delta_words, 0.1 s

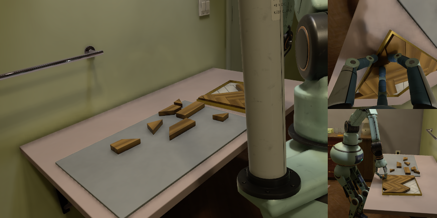R 347 440 1017, -17 98 15, -73 -22 65, 28, tips 0 -21 147, 20 11 146, -20 11 146. Base. Camera 478, -4 40 92, 100 9 0

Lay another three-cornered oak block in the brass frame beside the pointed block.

R up 16 away 1 open 2t500499500i500500500m500501500 B500500500
